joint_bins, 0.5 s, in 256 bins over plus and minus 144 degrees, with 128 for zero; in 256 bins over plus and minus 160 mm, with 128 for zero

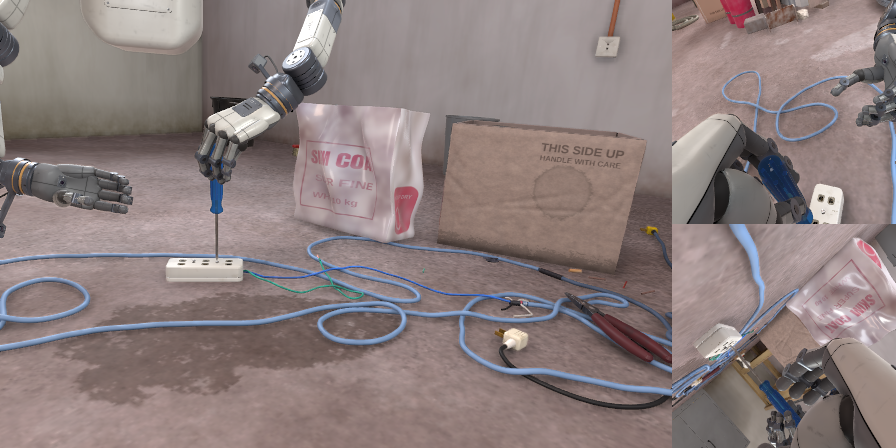R joints 26 20 -79 31 -4 66 -73, 391 -26 122, 74 67 3, -64 72 -28, 50, tips 15 14 124, 21 79 125, 4 79 125, -12 80 122, -27 82 109. L joints 67 46 -111 67 -25 39 104, 431 158 192, -24 -25 -94, -55 83 -8, 12, tips 16 -33 124, 21 -59 126, 5 -60 124, -13 -52 122, -28 -55 109. Torso joints 15. Camera 1246 157 329, -93 25 -26, 24 97 7

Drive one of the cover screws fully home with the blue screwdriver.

128 128 128 128 128 128 128 132 128 128 128 128 128 128 128 128 128 128 128 128 128 128 128 129 131 127 134 127 122 133 1 128 128 128 128 128 128 128 128 128 128 128 128 128 128 128 128
